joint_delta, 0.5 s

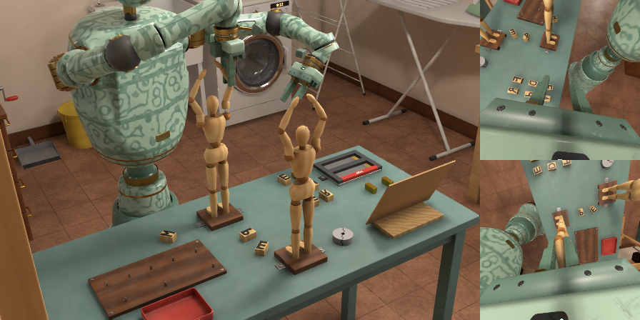R joints 116 7 -82 72 -123 135 126, 474 -6 438, 0 0 -100, 96 -30 0, 16. L joints 92 65 -88 89 162 -97 124, 456 281 276, -15 -69 -71, -97 25 -3, 41. Torso joints 363. Base. Camera 1588 -1140 1049, -61 63 -48, 74 67 -4

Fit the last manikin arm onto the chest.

R476507504524493484524484 B500500500
